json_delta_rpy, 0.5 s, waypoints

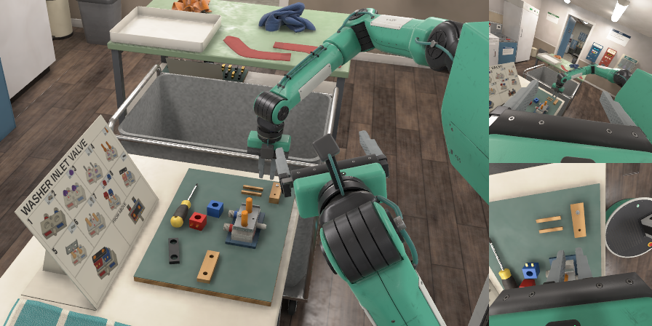R 420 -465 121, 0 0 -100, -92 38 0, 19. L 518 123 596, -14 -99 -7, -97 12 21, 110. Base. Camera 786 742 1028, -20 -80 -57, -98 22 4

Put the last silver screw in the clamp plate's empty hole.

{"right": {"position": {"x": -46.9, "y": -44.9, "z": -44.0}, "rotation": {"roll": 0.0, "pitch": 0.0, "yaw": -3.3}}, "left": {"position": {"x": 0.5, "y": 0.5, "z": -0.3}}}
